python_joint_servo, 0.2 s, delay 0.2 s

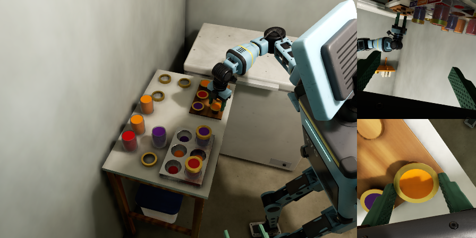R joints 119 92 -108 121 82 -79 -8, 352 -463 66, 1 -2 -100, -62 79 -2, 63. L joints 115 72 -110 108 -6 50 75, 439 206 195, 2 -98 -20, 100 2 0, 100. Torso joints 430. Base. Camera 686 485 1054, -10 -66 -74, -99 14 1
right.servo_j([2.070, 1.599, -1.878, 2.114, 1.433, -1.380, -0.136])
right.gripper.move(0.063)
left.servo_j([2.000, 1.264, -1.915, 1.893, -0.101, 0.877, 1.315])
left.gripper.move(0.100)
torso.move(0.430)
base.move(0.000, 0.000, 0.000)

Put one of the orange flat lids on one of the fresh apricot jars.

right.servo_j([2.069, 1.600, -1.878, 2.113, 1.433, -1.378, -0.138])
right.gripper.move(0.061)
left.servo_j([2.001, 1.264, -1.915, 1.895, -0.102, 0.875, 1.316])
base.move(0.011, -0.027, 0.014)
